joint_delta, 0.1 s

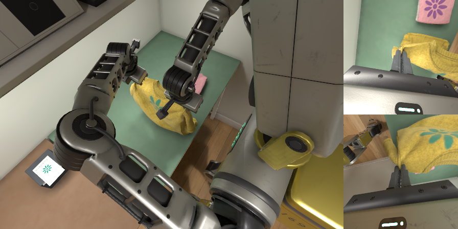R joints 130 12 -115 119 -60 80 -2, 300 -79 1069, 1 -32 -95, 100 4 0, 4. L joints 113 4 -117 71 -61 54 -28, 535 -69 1069, 21 -30 -93, -98 -10 -19, 4. Torso joints 460. Base. Camera 137 228 1595, 31 -41 -86, -81 -58 -2

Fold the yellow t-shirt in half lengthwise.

R474480499491483467517496 L492508483510489506497497 B500500500
